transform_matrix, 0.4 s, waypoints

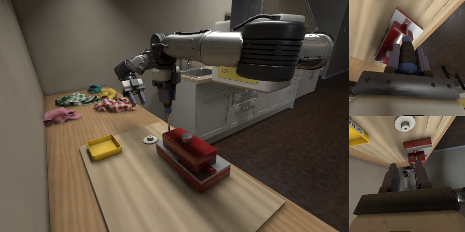R 456 -228 175, 0 67 -74, -100 0 0, 34. L 428 -29 237, 0 0 -100, -91 -41 0, 29. Base. Camera 750 484 427, -52 -76 -40, -82 57 -3
right matrix: -0.001 -1.000 0.004 0.456 -0.744 0.003 0.668 -0.228 -0.668 -0.002 -0.744 0.175; gripper: 0.034
left matrix: 0.406 -0.914 -0.001 0.428 -0.914 -0.406 -0.001 -0.029 0.001 0.001 -1.000 0.237; gripper: 0.029
base: 0.000 0.000 0.000

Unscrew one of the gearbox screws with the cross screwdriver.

right matrix: -0.007 -1.000 0.005 0.456 -0.749 0.009 0.662 -0.228 -0.662 0.001 -0.749 0.175
left matrix: 0.283 -0.959 -0.001 0.428 -0.959 -0.283 -0.001 -0.029 0.001 0.001 -1.000 0.228; gripper: 0.000
